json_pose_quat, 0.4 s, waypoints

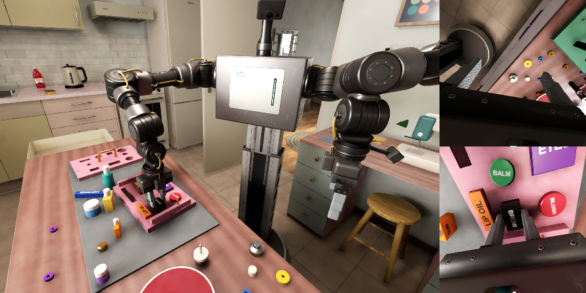R 506 -208 900, 0 0 -100, -95 32 0, 31. L 451 330 1083, 0 0 -100, 100 0 0, 110. Base. Camera 947 266 1413, -80 -41 -43, -46 89 2
{"right": {"position": [0.506, -0.208, 0.900], "rotation": [0.001, -0.584, 0.812, -0.002], "gripper": 0.031}, "left": {"position": [0.451, 0.330, 1.083], "rotation": [0.001, -0.707, -0.707, 0.001], "gripper": 0.110}, "base": [0.000, 0.000, 0.000]}

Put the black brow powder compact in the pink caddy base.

{"right": {"position": [0.506, -0.208, 0.892], "rotation": [-0.001, -0.590, 0.807, -0.001], "gripper": 0.026}, "left": {"rotation": [0.003, -0.707, -0.707, 0.002]}}
